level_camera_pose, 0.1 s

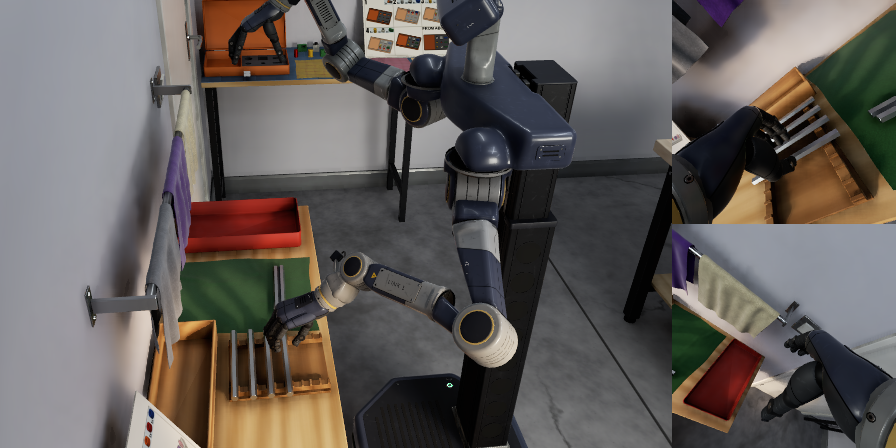R -186 565 1634, 0 100 0, -99 0 -12, 96, tips 15 -12 123, 21 106 124, 4 106 125, -13 107 122, -28 104 102. L -92 991 1080, -21 98 -3, 97 21 13, 26, tips 15 -26 124, 21 -68 125, 4 -67 125, -13 -68 121, -28 -70 109. Base. Camera 1057, 1 54 84, 100 -1 0
R454641658500600500401500488096t500500500i500500500m500500500r500500500l500500500 L477748520479598497597521513026t500500500i500500500m500500500r500500500l500500500 B500500500

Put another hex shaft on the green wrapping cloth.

R454641659500600500401500488096 L477751517479598497597521513026
